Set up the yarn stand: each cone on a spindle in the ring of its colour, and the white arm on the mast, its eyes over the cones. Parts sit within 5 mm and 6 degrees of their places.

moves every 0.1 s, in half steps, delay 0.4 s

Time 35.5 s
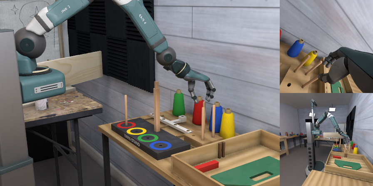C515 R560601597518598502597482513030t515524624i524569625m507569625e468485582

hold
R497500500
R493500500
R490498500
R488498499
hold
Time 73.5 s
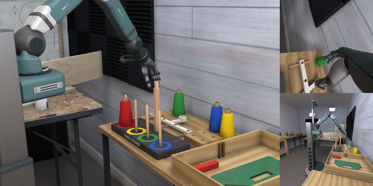C515 R515601678523597487547501588066t515506625i524587625m506587625e450483618

R568524556500496493500
R547518540501496496500
R528510523
R510504510
R503502502501500498500
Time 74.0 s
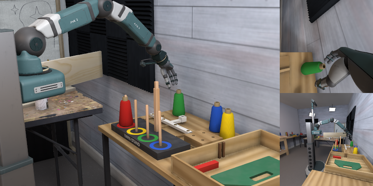C515 R539608699529595486541501591066t515506625i524587625m506587625e460510628

hold
hold
R498516496t500504500i500495500m500495500
R498534493
R498554496t500504500m500495500
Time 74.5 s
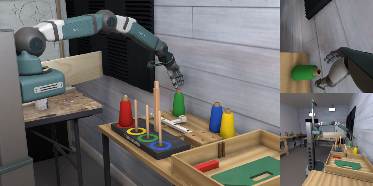C515 R546610704531594486539500592066t515506625i524587625m506587625e462523630

R500564500t500504500i500495500m500495500
R500556500t500504500i500495500m500495500
R500534500i500495500m500495500
R500514500t500504500i500495500m500495500
Rt500504500i500495500m500495500
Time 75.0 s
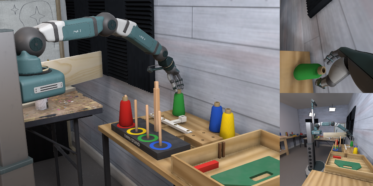C515 R546617704531594486539500592059t515509625i524583625m506583625e463527630

R500500500t500504500i500495500m500495500
Rt500500499i500499500m500495500
Rt500503500i500499500m500499500
Rt501508499i500497499m500498499
R500498500t501513499i499495499m500497499
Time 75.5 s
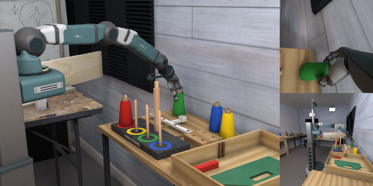C515 R546626704531594486539500592045t515514625i524575626m506574625e463534630

R501486498t501513498i499494499m500495498
R498470496t500513498i499493499m500493498
R484448481
R470430463500502500500
R454420445
R439420434
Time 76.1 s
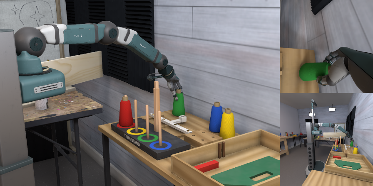C515 R546624703532594486539500592043t515516624i524574625m506574625e463531630

R432424427499502502500
R430430423
R428436419499502502500
R428440416499502502500
R430444413499504502500
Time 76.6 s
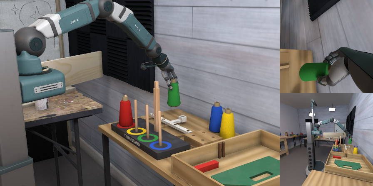C515 R535605691532594486540499592043t515516624i524574625m506574625e457497623

R433448410499504502500
R436452405499506502500
R442454401498508503500
R448456396498510503500
R457460390499514502500
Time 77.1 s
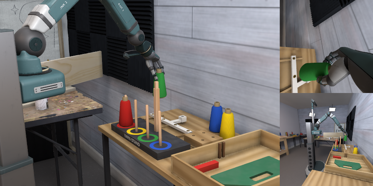C515 R515589669532594486543499590043t515516624i524574625m506574625e443471609

R469466384499518502500
R482470381499520502500
R498480379499524502500
R513490382499526502500
R524506401499524502500
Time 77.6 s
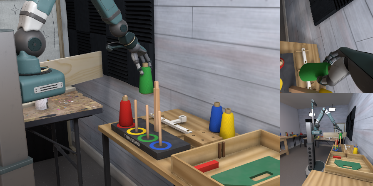C515 R501577642530594483551499586043t515516624i524574625m506574625e427457591

R529518424499520502500
R522526454497512500500
R513526480
R504518491
hold
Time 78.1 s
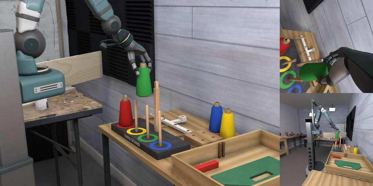C515 R502575614525594477568500573043t515516624i524574625m506574625e423454582

hold
hold
R498506499500504503500
R496514499504506505500
R497528500
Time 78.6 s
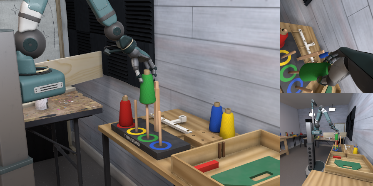C515 R504579610524594475571501571043t515516624i524574625m506574625e427455583

R500546500
R500568500
R503586500
R503594500
R500594500
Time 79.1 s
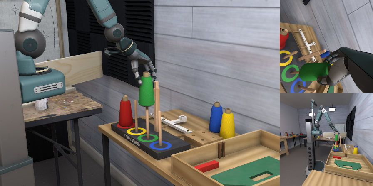C515 R503583610521595476572501569043t515516624i524574625m506574625e430456584

R498588499
R498576499
R500554500
R500532500
hold
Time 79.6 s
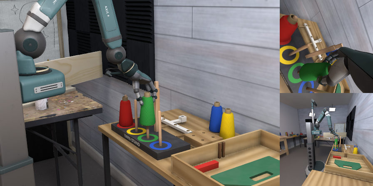C515 R503608609521595476573502569043t515516624i524574625m506574625e454473592

R497502500
hold
R500500500
Rt501510499i499495499m500495499
Rt500503500i500498500m500498500
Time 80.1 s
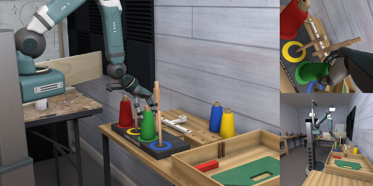C515 R504618609521595476573501569043t515516624i524574625m506573625e461480595

Rt500499500i500501500m500501500
Rt500497500i500504500m500503500
Rt500495500i500506500m500506500
Rt500489500i500513500m500514500
Rt500492500m500511500
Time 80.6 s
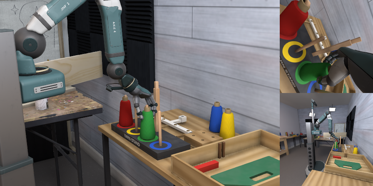C515 R503618609521595476573501569045t515515624i524574625m506574625e461480595

Rt500496500i500507500
hold
hold
R500498500
R500488500
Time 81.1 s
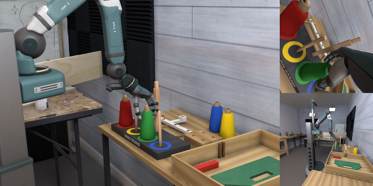C515 R503618609521595476572501569067t514506624i524587625m507587625e461480595

R500474500
R500454500502502501500
R504438498504506501500
R518442493509514502500
R537456490514524505500
R567472498520532507500
R591484508524536508500
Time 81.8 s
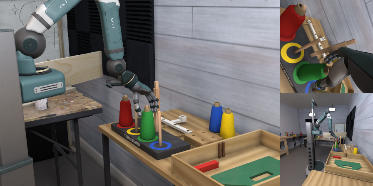C515 R504611610521595476573501568067t514506625i524587625m507587625e454472592

R608496523527536508500
R618504533526534505500
R622510544526532505500
R619512552525528506500
R615514556524526505500
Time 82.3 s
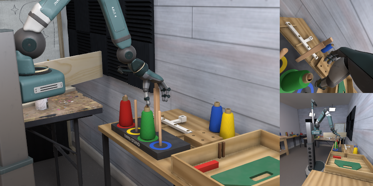C515 R519602611510599489589496546067t514506625i524587625m507587625e455472589

R613516560525526504500
R612518561525526504500
R612520561525526506500
R606520559524526505500
R596518555522524504500
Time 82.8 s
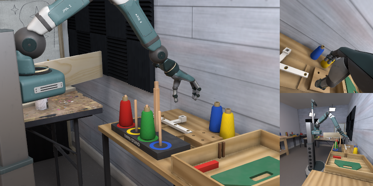C515 R551605624504599510598495519067t514506625i524587625m507587625e468489594

R573514540519518502500
R546510525513512500500
R523504512506506499500
R508502503503502500500
hold
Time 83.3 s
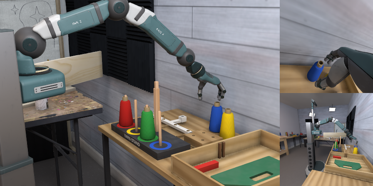C515 R577609639502596529600499496067t515506625i524587625m507587625e477510599

hold
R501516498t501505500i500495500m500495500
R504534498
R504554498500500500500m500495500
R501562498t500504500i500495500m500495500
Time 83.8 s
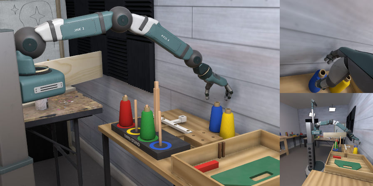C515 R583610643503594534600500490067t515506625i524587626m507587625e479519600

R498554499t500504500i500495500m500495500
R500536500t500504500i500495500m500495500
R500516500t500504500i500495500m500495500
Rt500504500i500495500m500495500
Rt500499500i500495500m500500499
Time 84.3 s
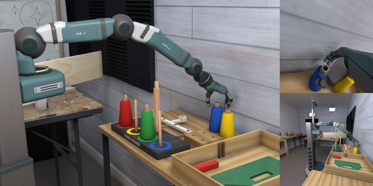C515 R584622642503594534600500490055t515511625i524581626m506581625e481530600

Ri500494500m500501500
Rt500501500i500499500m500499500
Rt500507500i500499500m500496500
R500498500t501512499i499497499m500494499
R498486499t501514498i499495499m500494498
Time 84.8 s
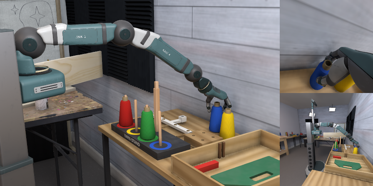C515 R584625642503594534600500490047t515513625i524574626m506577625e481532600

R495468496i499494498
R480442483500502500500t500513498i499493499m500492498
R462422467
R445410454500504500500
R432406447500504500500m500493499
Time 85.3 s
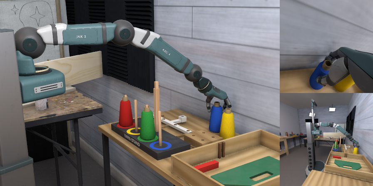C515 R583623642503594534600500490044t516516625i524573626m506576625e481528600

R425410444499506502500
R421416438500506503500
R418420436499506502500
R414426435499506502500
R410434433499508502500
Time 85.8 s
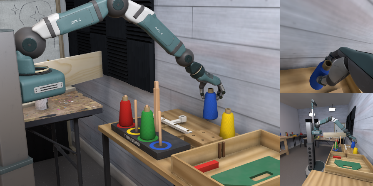C515 R571602632506594534599499487044t515516624i524573626m506576625e472495594

R408440429500508503500
R406448425499510504500
R403458422499512504500
R404470418499512502500
R406482419499514502500
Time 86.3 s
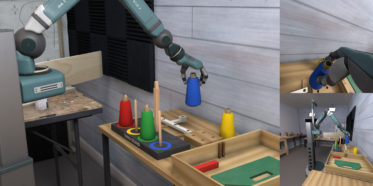C515 R550584616508594534598499481044t515516624i524573626m506576626e457473586

R420500430499514502500
R439516444499510502500
R467526468499506502500
R486528485
R496520495
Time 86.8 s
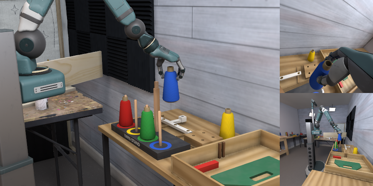C515 R525574595511594533595500470044t515516624i524573626m506576626e435458577

R500506497
hold
hold
R498506499499498502500
R495516496496496502500
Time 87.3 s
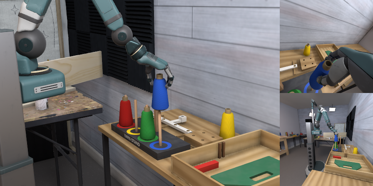C515 R516579588512594532594500465044t515516624i524573626m506576626e434457575

R495530496
R498544499
R502566501
R503584502
R502594501
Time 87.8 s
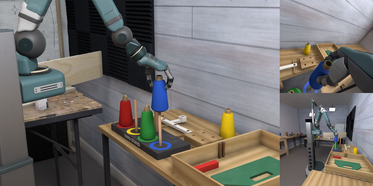C515 R516581587511595530594500466044t515516624i524573626m506576626e435458575

R500594500
R500586500500500500500
R500574500
R500554500t502513498
R500532500
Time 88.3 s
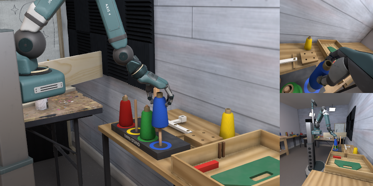C515 R516600587510595530594500467044t515516624i524573626m506576626e452468576

R500514500
hold
hold
Rt500510499i500495499m500495499
Rt500503500i500498500m500498500
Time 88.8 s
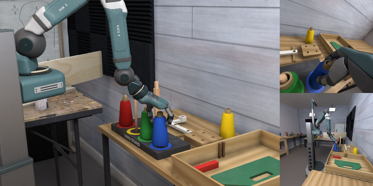C515 R516618587510595530594501467044t516516624i524573626m506575626e467482577

Rt500499500i500501500m500501500
Rt500497500i500504500m500503500
Rt500495500i500506500m500505500
Rt500489500i500515500m500513500
Rt499492500i500511500m500510500
Rt499496500
R500496500
